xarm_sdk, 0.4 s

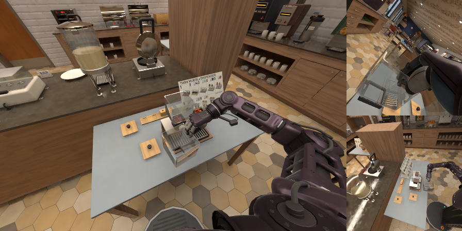R 385 -164 307, -7 42 -91, -15 89 43, 0, tips 12 33 103, 20 42 105, 5 44 105, -9 36 47, -18 35 43. Base. Head -14 46. Camera 129 -23 713, 68 -17 -72, -25 -97 0
arm.set_servo_cartesian([385.4, -164.4, 307.0, 154.8, 0.1, -170.3])
arm.set_gripper_position(0)
arm.move_thumb(12.0, 33.4, 102.8)
arm.move_index(19.5, 41.8, 104.6)
arm.move_middle(4.9, 43.7, 104.5)
arm.move_ring(-8.9, 35.7, 47.1)
arm.move_little(-18.5, 35.1, 42.8)
base.move(0.0, 0.0, 0.0)
head.move(-14.4, 45.8)

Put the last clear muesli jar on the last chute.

arm.set_servo_cartesian([398.6, -266.4, 338.2, 154.6, -0.4, -184.5])
arm.move_thumb(20.0, 68.4, 79.7)
arm.move_index(13.6, 19.8, 91.6)
arm.move_middle(2.7, 23.8, 90.5)
arm.move_ring(-9.1, 35.9, 47.0)
arm.move_little(-18.2, 35.1, 42.8)
base.move(0.0, -0.1, 0.0)
head.move(-14.2, 45.7)
